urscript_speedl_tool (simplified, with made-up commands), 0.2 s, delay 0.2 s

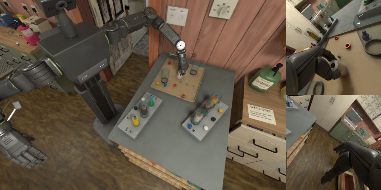R -401 477 111, 0 100 0, 75 0 -67, 81, tips 13 -10 103, 18 89 104, 3 90 105, -11 90 102, -24 88 86. L 266 731 729, 0 100 0, -31 0 95, 30, tips 12 -16 104, 20 -58 105, 5 -60 105, -9 -34 55, -18 -33 50. Base. Camera 1651, -3 81 58, 100 4 0

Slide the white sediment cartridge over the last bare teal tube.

right: speedl(in_tool([0.000, 0.000, 0.000, 0.00, 0.00, 0.00]), a=5)
right: rq_move(0)
right: set_thumb([0.000, 0.000, 0.000])
right: set_index([0.000, 0.000, 0.000])
right: set_middle([0.000, 0.000, 0.000])
right: set_ring([0.000, 0.000, 0.000])
right: set_little([0.000, 0.000, 0.000])
left: speedl(in_tool([0.053, -0.030, -0.109, -0.01, 0.01, 0.09]), a=5)
left: rq_move(210)
left: set_thumb([0.000, 0.000, 0.000])
left: set_index([-0.001, 0.005, -0.002])
left: set_middle([0.000, 0.005, 0.001])
left: set_ring([0.000, 0.000, -0.007])
left: set_little([0.004, 0.000, -0.007])
set_base([0.000, 0.000, 0.00])
